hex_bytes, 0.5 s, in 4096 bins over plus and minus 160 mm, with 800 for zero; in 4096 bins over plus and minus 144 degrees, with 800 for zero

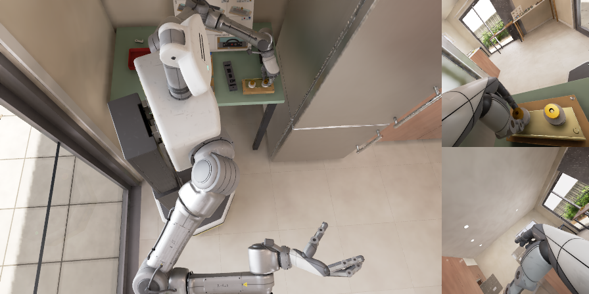R 355 794 25, 79 -13 60, 52 -37 -77, 104, tips 9 -10 133, 25 112 135, 7 113 135, -11 113 131. L 271 1205 849, -1 100 1, -51 -2 86, 12, tips 15 -31 134, 16 -71 136, 7 -48 68, -11 -46 60. Base. Camera 1263, 2 93 36, 100 -2 0

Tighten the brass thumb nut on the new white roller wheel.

80A7FA7F88008008000008008008008008008008008008008008008008017F67F88078034C1D1C7FA81B7FD8007D97FA7F380088A80081A87E800800800
